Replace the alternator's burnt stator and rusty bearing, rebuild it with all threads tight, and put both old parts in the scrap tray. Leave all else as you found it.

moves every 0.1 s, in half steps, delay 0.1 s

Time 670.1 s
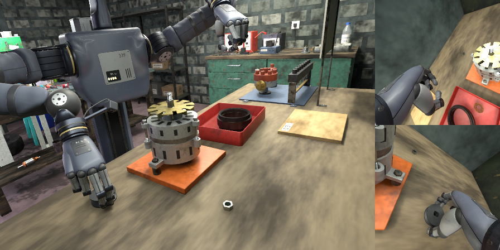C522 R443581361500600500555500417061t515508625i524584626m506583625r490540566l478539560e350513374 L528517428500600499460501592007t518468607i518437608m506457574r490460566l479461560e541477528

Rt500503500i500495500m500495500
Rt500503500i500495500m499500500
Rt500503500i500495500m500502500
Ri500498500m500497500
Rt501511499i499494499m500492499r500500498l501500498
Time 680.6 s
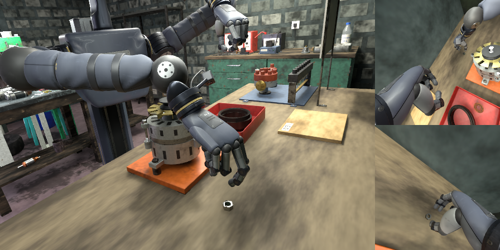C522 R512568349500600500576500435033t515523624i524570625m506571625r490540566l478539559e414511377 L528517428500600499460501592007t518468607i518437608m506457574r490460566l479461560e541478528

hold
hold
hold
hold
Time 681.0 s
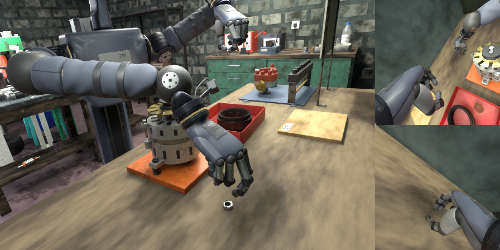C522 R513571347500600499575500434033t515523624i524570625m506571625r490540566l478539559e415513377 L528517428500600499460501592007t518468607i518437608m506457574r490460566l479461560e541478528

hold
R499514498502510499500e503500503
R497530497502520499500e510504505
R497536497500520500500
R499534496500514500500
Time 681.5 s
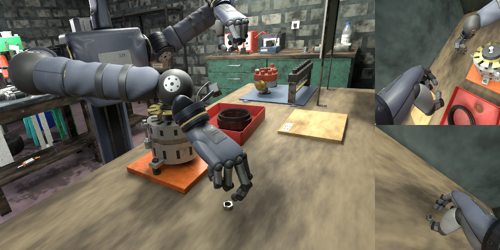C522 R513574347500600500570500428033t515523624i524570625m506571625r490540566l478539559e416513378 L528517428500600499460501592007t518468607i518437608m506457574r490460566l479461560e541477528

R500530500
R500526500500502500500
R500516500
hold
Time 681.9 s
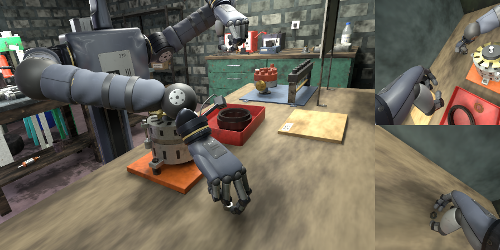C522 R512581347500600500565500424033t515523624i524570625m506571625r490540566l478539559e418517379 L528517428500600499460501592007t518468607i518437608m506457574r490460566l479461560e541478528

hold
Rt500505500i500497500m500496500
Ri500496500m500495500
Rt500505500i500496500m500495500
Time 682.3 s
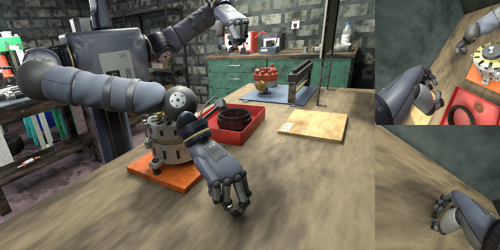C522 R513582347500600500565500424028t515525625i524569625m506568625r490540566l478539559e418517379 L528517428500600499460501592007t518468607i518437608m506457574r490460566l479461560e541478528

Rt500505500i500496500m500495500
Rt500504500i500496500m500495500
Rt500504500i500496500m500495500
Rt500505500i500496500m500495500
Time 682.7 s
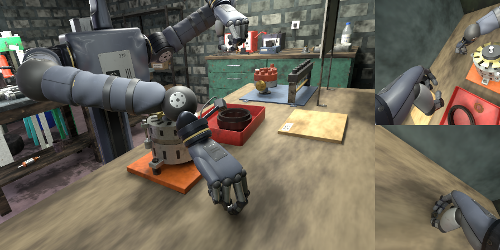C522 R513582347500600500565500424017t515531625i524564625m506562625r490540566l478539559e418517379 L528517428500600499460501592007t518468607i518437608m506457574r490460566l479461560e541478528

Rt500500499i500496500m500500499
Rt500503499i499500500m500498499
Rt500509497i499498499m500496498r500500499l500500499
Rt501516496i499495498m500493498r500500497l501500497
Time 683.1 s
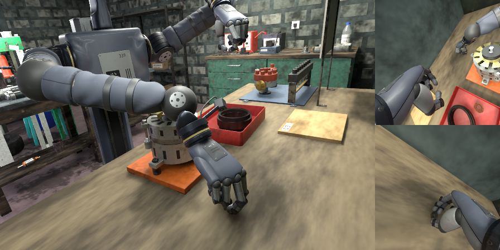C522 R513582347500600500565500424016t515531624i523562625m506561625r490540566l478539559e418517379 L528517428500600499460501592007t518468607i518437608m506457574r490460566l479461560e541478528

Rt501513496
Rr500500497l501501497
Ri499493498r500500497
Rt501512497r500500497l500500498
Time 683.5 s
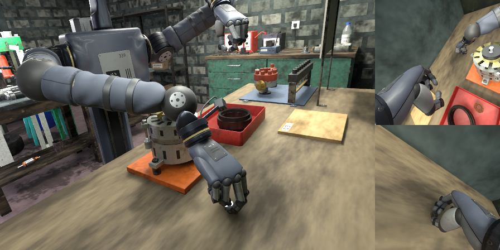C522 R513582347500600500565500424013t515534624i524562625m507560625r490540563l479540556e418517379 L528517428500600499460501592007t518468607i518437608m506457574r490460566l479461560e541478528

Rr500500497l500500498
Rm499494497r500500497l500500498
R500498500t502513496r500501497l500501498
R500484500l500501498
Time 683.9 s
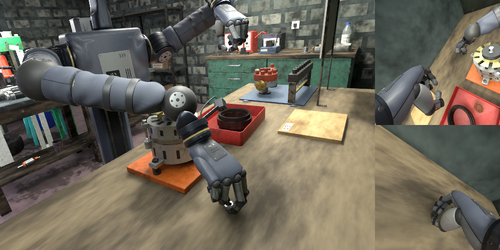C522 R513582347500600500565500424012t515534624i524562625m506559625r490540559l479540553e418517379 L528517428500600499460501592007t518468607i518437608m506457574r490460566l479461560e541478528

R500470500t502514496i498492498r500501498
R498464501m500494498r500501499l500501499
R498468501i498491497r500501499l500501499
R500480500
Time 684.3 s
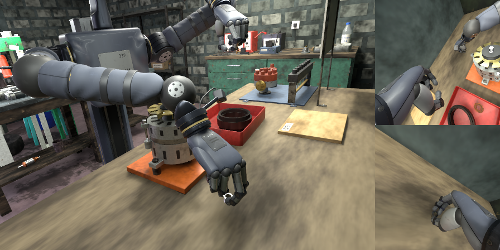C522 R512576347500600500565500424012t515534624i524563626m506559625r490541557l478542551e417515378 L528517428500600499460501592007t518468607i518437608m506457574r490460566l479461560e541478528

Rt502514495r499501499
Rt502515495i499491497
Rr500501499
R499496503i498490497m500494497
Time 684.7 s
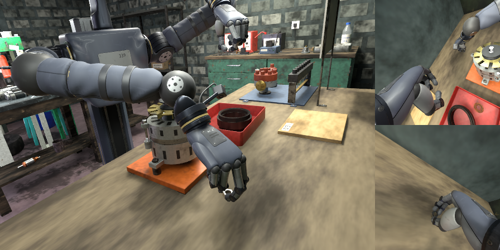C522 R512574347500600500565500424011t515534624i524562625m506559625r490542556l478542551e417514378 L528517428500600499460501592007t518468607i518437608m506457574r490460566l479461560e541478528

R493474511500494500500
R487450522500490500500e477464489
R484442525500490500500
R485444524500490500500
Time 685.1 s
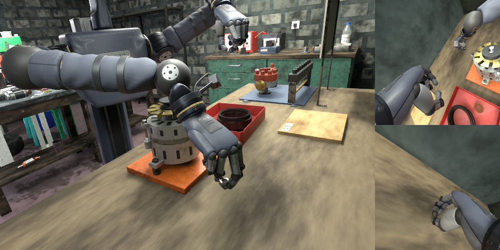C522 R511567350500600500569500427011t515534624i523562625m506559625r490543556l478542551e414510377 L528517428500600499460501592007t518468607i518437608m506457574r490460566l479461560e541478528

R487446522500490500500
R487448524501488502500
R485448524501488502500
R484446525500490500500
